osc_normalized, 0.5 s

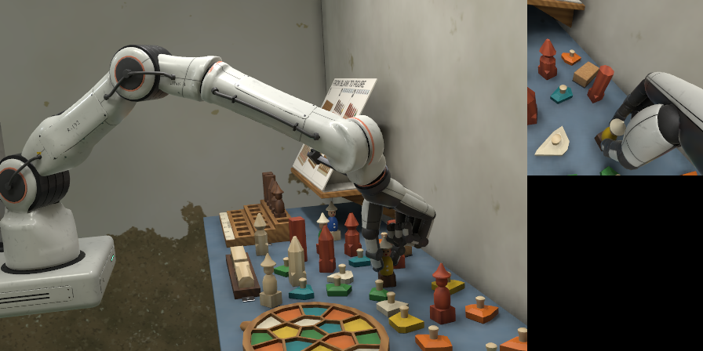R 753 -194 55, -8 17 -98, 89 46 1, 9, tips 21 44 176, 22 87 178, 9 62 97, -14 57 87, -30 56 78. Base. Camera 398 -1310 433, 11 98 -17, 99 -12 -8

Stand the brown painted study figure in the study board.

[-0.004, 0.011, 0.125, 0.000, 0.003, -0.014, 1.00, 0.000, 0.000, 0.000, 0.000, 0.000, 0.000, 0.002, 0.009, -0.041, -0.006, 0.010, -0.031, -0.009, 0.011, -0.026, 0.000, 0.000, 0.000]
